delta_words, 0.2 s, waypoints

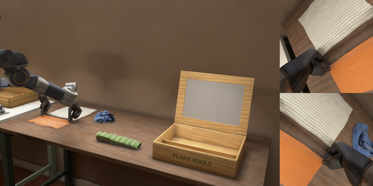R -463 699 1889, -23 87 -44, 40 49 77, 0, tips 14 38 125, 17 51 125, 6 45 63, -10 43 56, -22 42 51. L -690 698 2006, -23 87 -44, -40 -49 -77, 0, tips 15 -38 125, 16 -53 126, 6 -45 63, -10 -42 56, -22 -42 51. Base. Camera 1538, 1 25 97, 100 -2 0

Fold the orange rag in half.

R right 2 up 3 away 3 tipaway 5 tipright 3 open 13t501487500i498518500m500498510r500498506l501497507 L right 2 up 2 away 4 tipaway 6 tipright 3 open 14t500514499i498482500m500502509r500501506l501502506 B500501500
